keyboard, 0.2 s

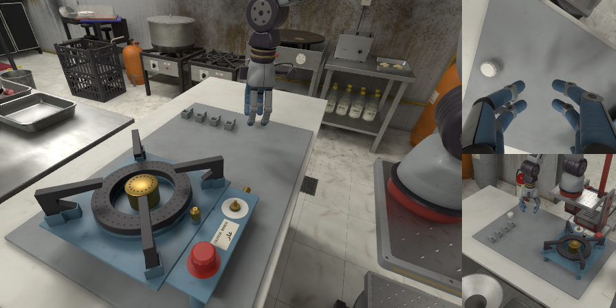R 82 311 605, -1 100 -1, 8 -1 -100, 43, tips 18 -30 146, 18 29 146, -18 30 147, -18 -29 146. Base. Camera 417, 3 59 80, 100 -4 0

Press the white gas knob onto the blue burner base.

> d15 f12 w53 e2
